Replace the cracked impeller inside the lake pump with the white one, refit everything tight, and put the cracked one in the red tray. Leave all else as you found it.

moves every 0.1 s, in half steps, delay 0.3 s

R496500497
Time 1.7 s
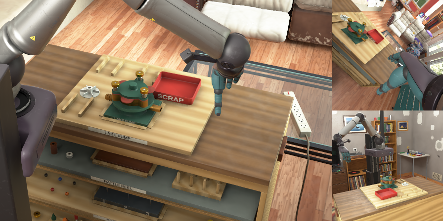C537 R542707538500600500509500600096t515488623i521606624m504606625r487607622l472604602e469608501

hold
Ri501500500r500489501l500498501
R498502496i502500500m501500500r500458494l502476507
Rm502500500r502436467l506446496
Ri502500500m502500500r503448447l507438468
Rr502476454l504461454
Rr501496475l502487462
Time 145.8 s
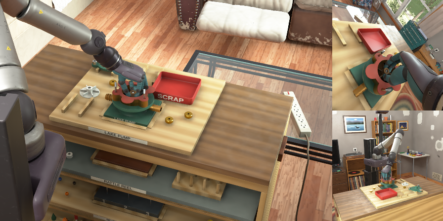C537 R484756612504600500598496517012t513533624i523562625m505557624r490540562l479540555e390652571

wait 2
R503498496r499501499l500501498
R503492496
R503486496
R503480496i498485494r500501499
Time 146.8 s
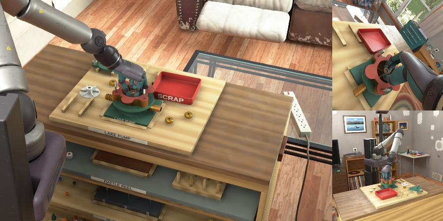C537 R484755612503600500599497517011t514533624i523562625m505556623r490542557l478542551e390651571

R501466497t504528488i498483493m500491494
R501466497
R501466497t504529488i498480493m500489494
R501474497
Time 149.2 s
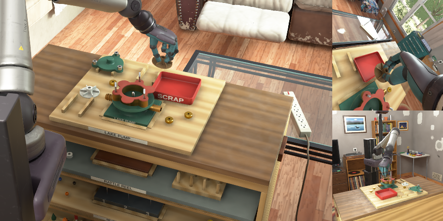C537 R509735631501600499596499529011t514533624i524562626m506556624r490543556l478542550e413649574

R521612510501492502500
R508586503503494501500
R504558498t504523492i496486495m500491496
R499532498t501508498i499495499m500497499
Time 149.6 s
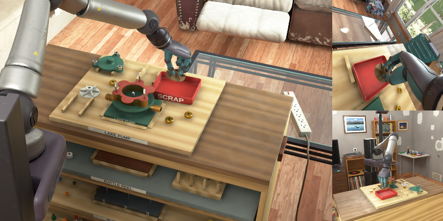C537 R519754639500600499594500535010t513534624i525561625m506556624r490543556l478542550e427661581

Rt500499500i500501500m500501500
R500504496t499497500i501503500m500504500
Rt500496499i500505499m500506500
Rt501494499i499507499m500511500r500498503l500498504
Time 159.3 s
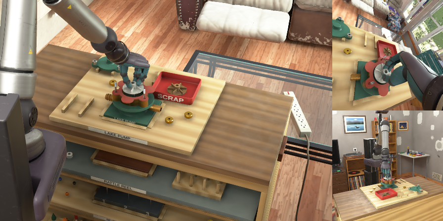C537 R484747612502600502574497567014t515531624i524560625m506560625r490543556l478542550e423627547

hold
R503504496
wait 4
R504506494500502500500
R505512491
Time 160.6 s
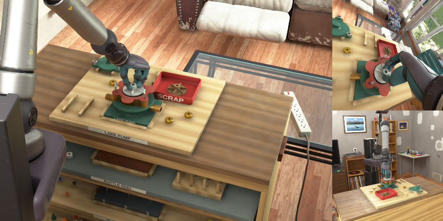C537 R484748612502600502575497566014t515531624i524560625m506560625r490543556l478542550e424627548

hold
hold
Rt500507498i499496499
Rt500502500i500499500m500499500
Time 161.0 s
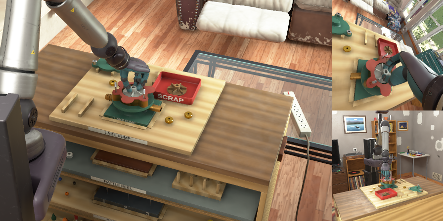C537 R484751612503600502575497566014t515531624i524560625m506560625r490543556l478542550e426628549

Rt500499500i500501500m500501500
Rt500497500i500502500m500503500
Rt500498500i500502500
hold
R500502496
R500496496
R501490497
R503484496
R503482496t500506500i500494499m500496500r500497510l501497509
R502486495497500504500i500494500
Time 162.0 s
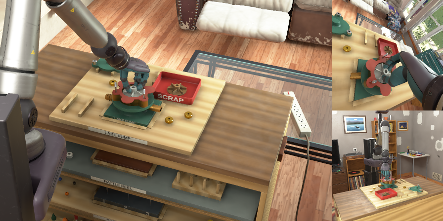C537 R484751612502600502575497566020t515528624i524563626m506563625r490543556l478542550e426628549

R502492495496500504500t500506500i500494500m500496500
R502498495496500504500t500505500i500495500m500496500
Rt500505500i500494500m500496500
R502504495t500505500i500494500m500496500
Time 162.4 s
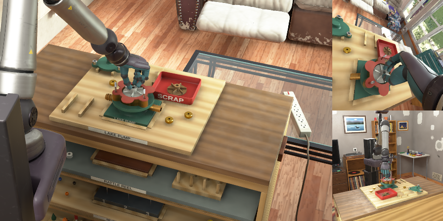C537 R484748612502600502575498566011t515533624i524558626m506559625r490540565l479539558e424627548

Rt500505500m500495500
R503506496t500505500m500496500
R503510496t500502499i499498499m500499500
R503514496t501509497i499495498m500497498r500500499l500500499
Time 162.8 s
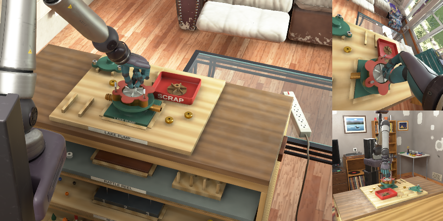C537 R484747612500600500575500566000t515538625i524552626m506555625r490540566l479539559e423627548

R502516495t501512495i498491496m500495497r500500497l500500497
R500520496t501508498i499494498m500497499
R500524496r500500497
R501526497r500501498l500501499
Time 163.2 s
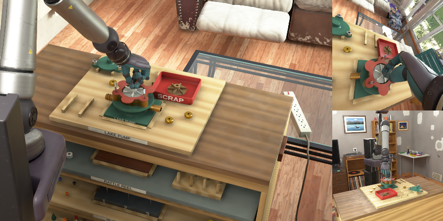C537 R484748612500600500575500566000t514541624i524549625m506551624r490540566l479539559e424628549

R502526495t502508497
R502526495t502509497i498495498m500497499r500501499l500501499
R502528495t502510496m500497498r500501499
R502528495t502512496i498494498m499496498r500501498l501500498
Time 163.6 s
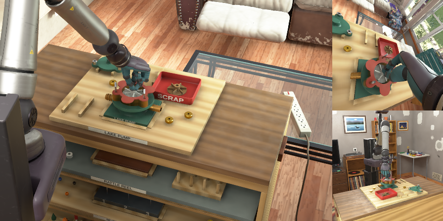C537 R484750612500600500575500566000t514541624i524547625m506551625r490540562l478539556e425628550

R502526495t502513496
R502522495t503515495i498494498r500500498
Rt503517494m500496498l500501499
Rt503518493i498495498r500500498l500501499
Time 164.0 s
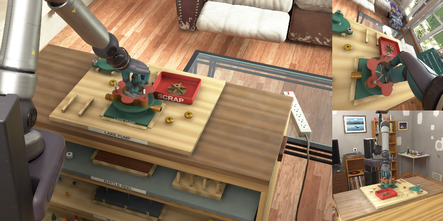C537 R484753612500600500575500566000t514540624i523546624m506550624r490542560l479540555e427629551

Rt503519492i497494497l500501499
Rt504520492m500495497r500501498
Rt504521491i497493497l500500499
R503520492t505523491i498492497
R503522492m499494497r499501499l500501499
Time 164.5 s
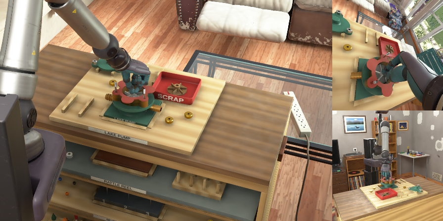C537 R484753612501600501575499566000t513540625i523545624m506549624r490542558l479541553e427630551

R503524492l500501499
hold
R500526496m499495497r500500499
hold
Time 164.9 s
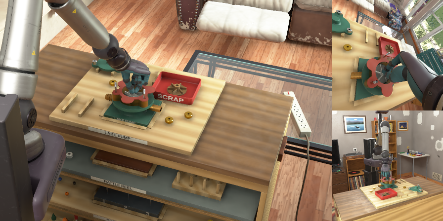C537 R484753612501600501575499566000t514540625i523544624m507548623r490543557l478541552e428630551

hold
R499508494
R499490494
R500466496500498500500
R498440501502496499500i497494497
R496412511502494499500t502511495i498499499m500500499r500499502l501499501
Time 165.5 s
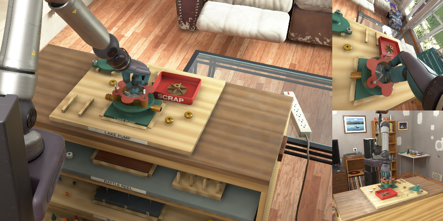C537 R484753612500600500575500566000t514540624i524544623m506548623r490543556l478542551e428630551

R488400526502490499500t501493500i499513502m500512501r500499504l500499503e432494498
R479408557502490499500t501481500i499522501m500519501r500497507l501498504e432508520
R467428586504488498500t501480501i500520501m500518501r500498508l501498507e437526545
R459464607504488498500t500485501i500514500m500511501e451542573
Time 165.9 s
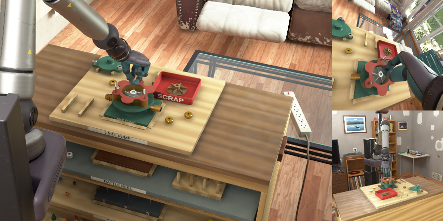C537 R484743613500600500573499568000t514543623i525547625m506551624r490542557l478541552e422627547

R455496616503488496500e465558591
R454524619501488497500e477570603
R456542618504488498500e484578606
R457556615504488498500
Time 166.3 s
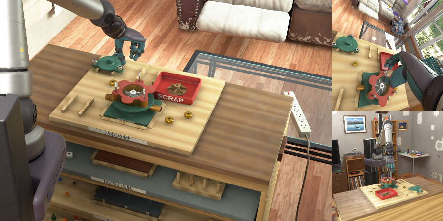C537 R478732627501600502569498573030t515524624i524569626m506570625r490540565l479539559e412627547

R457564611504488498500
R458570608504486498500
R460572605504488498500
R463574601504488498500
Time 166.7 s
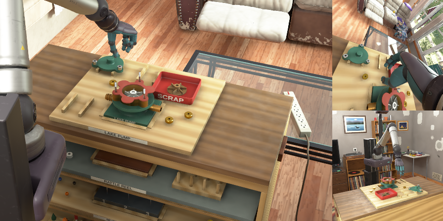C537 R471738647502600503564496577032t515523624i524570626m506570625r490540566l479539559e409635560

R465574596504488498500
R468568580504490498500
R477554561504492498500
R486534536
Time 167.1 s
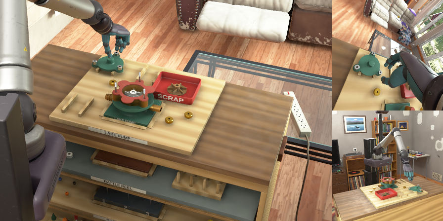C537 R464750665503600504558495581032t515523624i524570626m506570625r490540566l479539559e408647572

hold
hold
hold
hold
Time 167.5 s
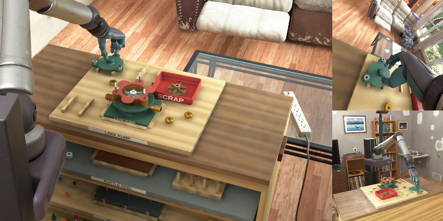C537 R460759676504600505554494584032t515523624i524570626m506570625r490540566l479539559e407658580

R504516498
R504530498501500502500
R504536498501498502500
R503530496
hold
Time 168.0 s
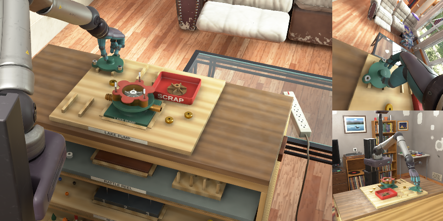C537 R460759676504600506554493584032t515523624i524570626m506570625r490540566l479539559e407659581

R502508495
hold
Rt500506500i500494500m500495500
hold
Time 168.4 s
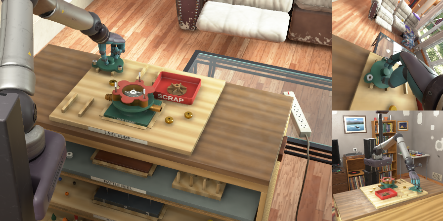C537 R460764677503600506553493584032t515523624i524570626m506570625r490540566l479539559e409661582

Ri500494500m500495500
Rt500505500i500494500m500495500
Rt500500499i500494500m500495500
Ri499499500m500494500
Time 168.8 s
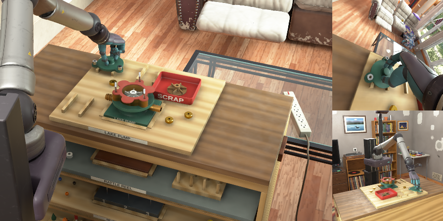C537 R460765676503600506553493584025t515527624i524566626m506567625r490540566l479539559e409662582

Rt501510497i499495498m500496498r500500499
Rt502521494i498491496m500493496r500500497l500500498
R502500495t503528491i498487495m499490494
Rt502522493i498488496m499491496r500500497l501500497
Rr500500497
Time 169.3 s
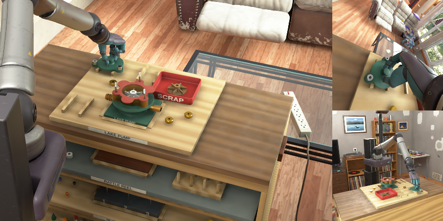C537 R460765677503600506553493584020t515527624i524563626m506562626r490540566l479539559e409662582

Rm500490496l501501498
Rt503522493r500500497l500500498
hold
Rt503523492i497487496m500490495r500501497l500500498
Rt503524492m500489495l500501498
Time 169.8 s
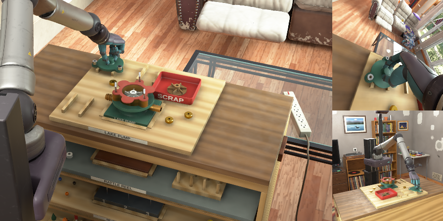C537 R460765676503600506553494585018t515530624i524562625m506562625r490540561l479540555e409662582

Rr500501498l500501498
Rt503524491i498486495r500501498l500501498
hold
hold
Rr499501499l500501499
R503498496
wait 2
R504478496
R505454493
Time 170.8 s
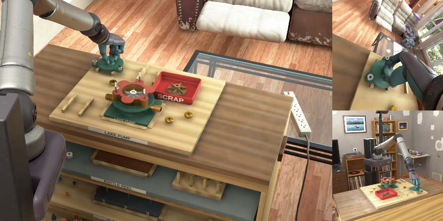C537 R460765676503600506553494584017t515530624i525562626m506562625r490542556l478542551e409662582

R508424485
R511406472
R517398454
R523404439
R530416425
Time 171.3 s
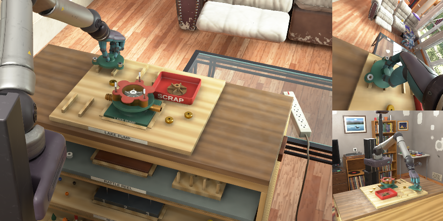C537 R460760676503600506553494584017t515530624i525562626m506563625r490542556l478542551e409658580

R532430412
R535444404
R537454399
R538464396
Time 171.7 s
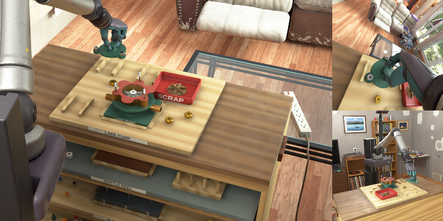C537 R463746670503600506553493584017t515530624i525562626m506562625r490542556l478542551e410646571

R539472394
R541478393
R540484391
R540490391
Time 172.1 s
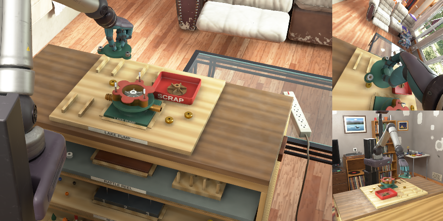C537 R469737652503600506553493584017t515530624i525562626m507562625r490542556l478542551e415634559

R539496389
R541502388
R542506390
R538512401t504524492r500501500
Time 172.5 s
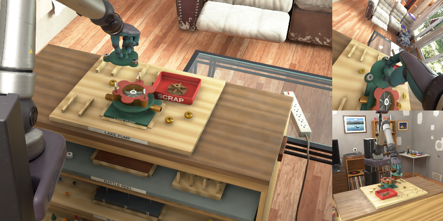C537 R475734635504600506553493584017t515530624i525562626m507563625r490542556l478542551e423626547

R532514417
R522512445501502502500
hold
hold
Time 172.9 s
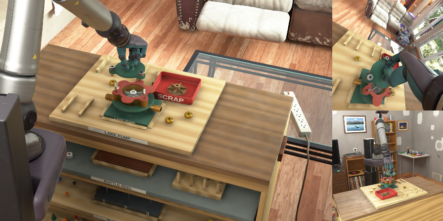C537 R481735619504600506553493584017t515530624i525562626m507562625r490542556l478542551e432622534

hold
hold
R503500492
hold
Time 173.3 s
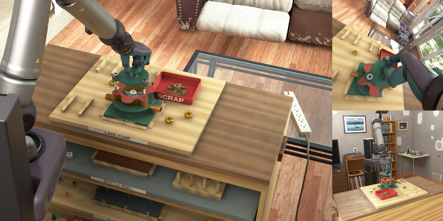C537 R484736613503600506554493584017t516530624i525562626m506562625r490543556l478542551e437622529

R503504492
R502510490500498500500
R502514490500496500500
R500516491
R500516491503496501500
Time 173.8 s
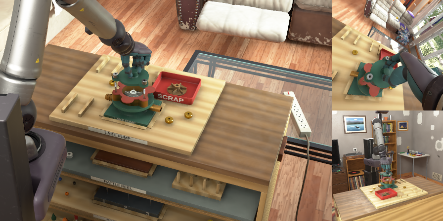C537 R484736612503600506554493584017t516530624i525562626m506562625r490543556l478542551e437622529

R501518493
R501520493
R501520493
R501516493
